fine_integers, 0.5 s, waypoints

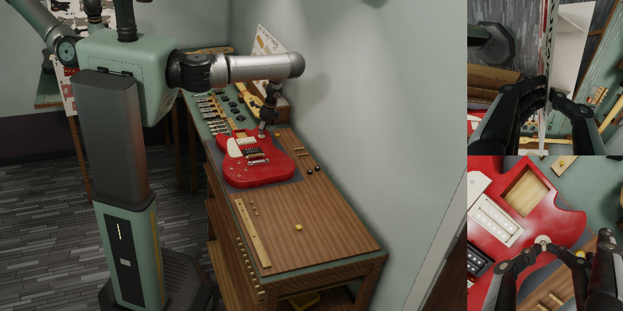R 546 -354 89, 8 19 -98, 99 -9 6, 4, tips 0 -14 145, 23 89 140, 0 8 146, -23 78 145. L 435 414 401, 5 5 -100, 72 69 7, 0, tips 0 9 144, 23 -6 146, 0 -6 146, -23 -6 146. Base. Camera -1059 -747 1122, 77 26 -59, 33 -94 2
54560,-35428,8866,-22421,-20570,-2861,446,0,-1376,14450,2303,8884,14014,0,839,14628,-2303,7782,14509,43454,41387,40068,12111,28643,1061,0,0,903,14376,2303,-635,14566,0,-609,14558,-2303,-600,14558,0,0,0

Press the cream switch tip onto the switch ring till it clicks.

54514,-35592,8751,-22425,-20569,-2894,0,0,-685,14203,2303,8910,14031,0,-193,14178,-2303,7823,14478,43358,41306,40222,12107,28632,1096,0,0,-1273,13093,2303,676,13947,0,885,13761,-2303,715,13939,-11,-7,2
